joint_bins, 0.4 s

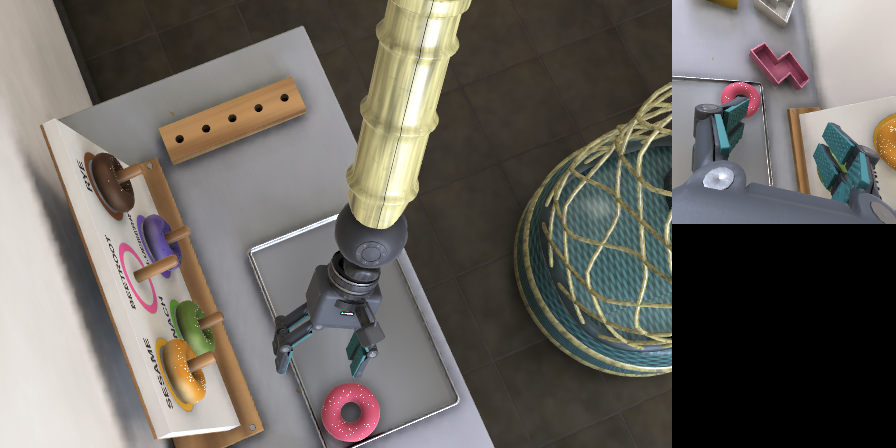R joints 123 5 30 101 30 8 -102, 820 94 173, 45 44 -78, 89 -32 33, 93. Torso joints 773. Camera 843 234 1428, -8 -24 -97, -95 32 0

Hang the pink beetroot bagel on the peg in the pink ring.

111 107 127 105 157 107 161 211 128
